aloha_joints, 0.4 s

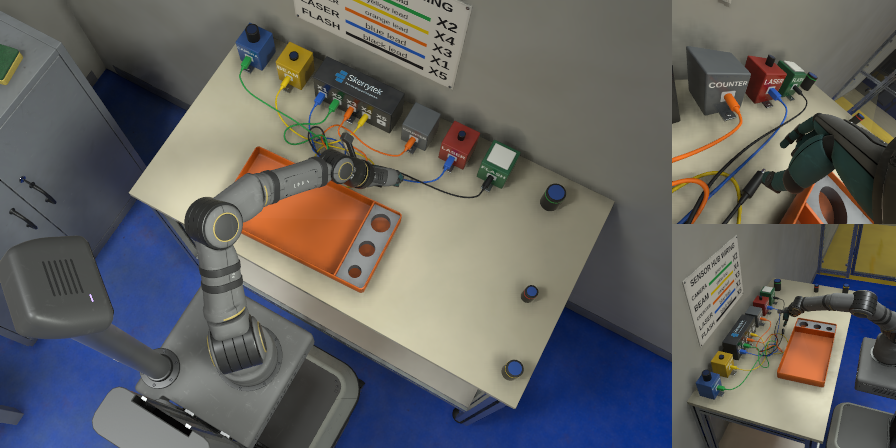R joints -46 45 -57 99 10 27 73, 578 -63 55, 26 9 -96, 35 -94 0, 25, tips 13 13 104, 13 65 105, 5 36 62. Torso joints 531. Base. Camera -41 -344 1619, 28 20 -94, 50 -87 -3
[-0.795, 0.790, -1.002, 1.735, 0.182, 0.465, 1.273, 0.31, 0.013, 0.013, 0.104, 0.013, 0.065, 0.105, 0.005, 0.036, 0.062, 0.531, 0.000, 0.000, 0.000]

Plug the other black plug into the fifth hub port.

[-0.854, 0.828, -1.063, 1.727, 0.201, 0.517, 1.383, 0.22, 0.013, 0.018, 0.105, 0.013, 0.060, 0.105, 0.005, 0.036, 0.062, 0.531, 0.000, 0.000, 0.000]
